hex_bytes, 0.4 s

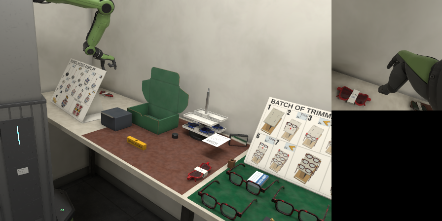R -344 384 1789, 16 95 28, 74 -30 60, 41, tips 15 8 124, 15 85 125, 6 44 74, -10 40 66. Base. Camera 578, 2 34 94, 100 -7 0

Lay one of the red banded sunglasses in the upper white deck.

7E17449159BC87D7B990E800800800800800800800800800800800800800800800
